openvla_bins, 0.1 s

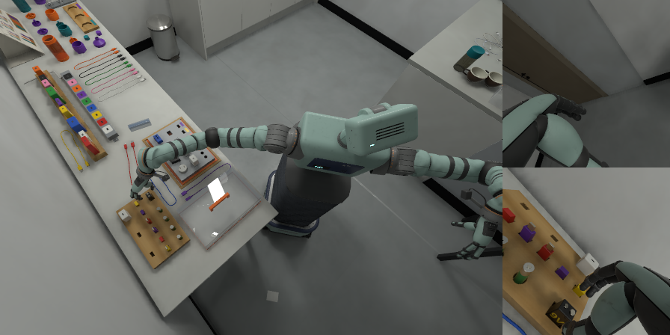R -443 106 965, -5 44 90, -75 58 -33, 44, tips 13 11 104, 20 67 105, 6 68 105. L 654 228 727, -6 44 90, 18 -88 44, 81, tips 13 10 103, 18 -89 104, 3 -90 105. Base. Camera 1019, 6 -44 -90

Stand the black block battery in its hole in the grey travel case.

128 128 128 128 128 128 141 128 128 128 128 128 128 128 128 128 128 128 128 128 128 128 255 128 128 128 128 128 128 128 128 128 128 128 128
